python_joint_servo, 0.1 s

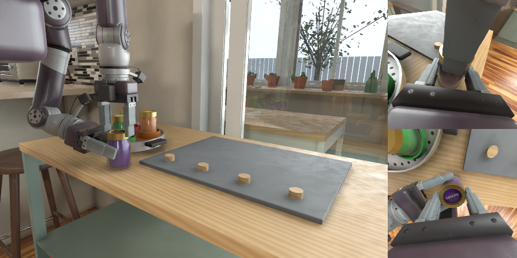R joints -24 56 0 121 -3 4 -164, 364 -52 96, 0 -1 -100, 21 -98 0, 57. L joints -10 69 49 77 -58 -79 167, 363 -51 48, 30 -90 -32, -95 -32 1, 59. Torso joints 785. Base. Camera -83 -546 245, 83 51 -22, 52 -85 2
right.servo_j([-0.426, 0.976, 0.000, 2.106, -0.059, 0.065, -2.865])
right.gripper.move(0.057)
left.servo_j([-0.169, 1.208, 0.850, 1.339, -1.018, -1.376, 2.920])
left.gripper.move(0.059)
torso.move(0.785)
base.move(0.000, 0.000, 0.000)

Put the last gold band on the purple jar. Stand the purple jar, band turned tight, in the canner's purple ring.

right.servo_j([-0.424, 0.981, 0.000, 2.103, -0.051, 0.064, -2.874])
right.gripper.move(0.047)
left.servo_j([-0.169, 1.208, 0.849, 1.339, -1.016, -1.373, 2.921])
left.gripper.move(0.049)
